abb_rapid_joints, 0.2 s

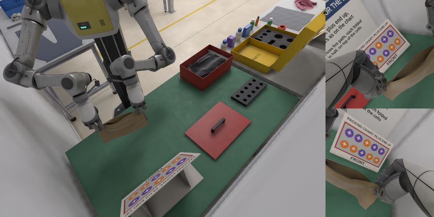R joints 59 28 -68 99 31 -74 67, 678 18 1075, 0 0 -100, 96 27 0, 1, tips 17 43 133, 25 60 135, 7 59 134, -11 46 60. L joints 29 27 -33 114 8 -100 58, 630 204 1073, 0 0 -100, -96 -28 0, 0, tips 16 -32 134, 24 -48 134, 6 -49 134, -11 -47 61. Torso joints 918. Base. Camera 1139 336 1727, -61 -2 -79, 12 99 -11
T_ROB_R: MoveAbsJ [59.1,28.3,-68.0,98.9,30.9,-74.1,66.5], vmax, fine, tool0;
T_ROB_R: g_MoveTo 0.6;
T_ROB_R: Set_thumb [17.4,42.6,132.7];
T_ROB_R: Set_index [24.7,59.6,134.8];
T_ROB_R: Set_middle [6.8,59.3,134.2];
T_ROB_R: Set_ring [-10.8,46.4,59.9];
T_ROB_L: MoveAbsJ [28.6,26.6,-32.6,113.9,7.6,-100.1,58.4], vmax, fine, tool0;
T_ROB_L: g_MoveTo 0.0;
T_ROB_L: Set_thumb [15.6,-32.3,133.7];
T_ROB_L: Set_index [24.2,-48.2,133.7];
T_ROB_L: Set_middle [6.5,-48.5,133.9];
T_ROB_L: Set_ring [-10.7,-46.6,60.5];
Set_torso [918.4];
Set_base [0.0,0.0,0.0];

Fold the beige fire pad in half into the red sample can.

T_ROB_R: MoveAbsJ [60.4,23.9,-68.1,98.6,29.4,-80.1,71.3], vmax, fine, tool0;
T_ROB_R: g_MoveTo 0.0;
T_ROB_R: Set_thumb [17.4,51.7,129.5];
T_ROB_R: Set_index [23.8,54.0,132.8];
T_ROB_R: Set_middle [6.2,55.3,132.1];
T_ROB_R: Set_ring [-10.8,46.5,59.8];
T_ROB_L: MoveAbsJ [27.1,30.8,-28.7,116.0,12.8,-97.5,53.5], vmax, fine, tool0;
T_ROB_L: Set_thumb [16.6,-45.2,129.8];
T_ROB_L: Set_index [22.8,-44.6,132.5];
T_ROB_L: Set_middle [6.0,-43.9,131.2];
T_ROB_L: Set_ring [-10.7,-46.7,60.5];
